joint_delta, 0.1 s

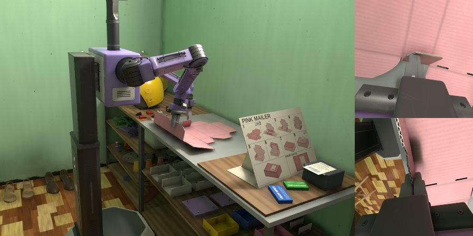R joints 109 15 48 106 -49 -64 -2, 377 -50 95, -20 -2 -98, 98 2 -20, 7. L joints 85 29 68 71 -49 -67 -34, 568 111 67, -5 -31 -95, -99 -7 8, 0. Torso joints 779. Base. Camera -386 -1506 649, 45 84 -30, 89 -46 4

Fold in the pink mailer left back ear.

R517445454582316627653493 L545544490562499476528500 B500500500
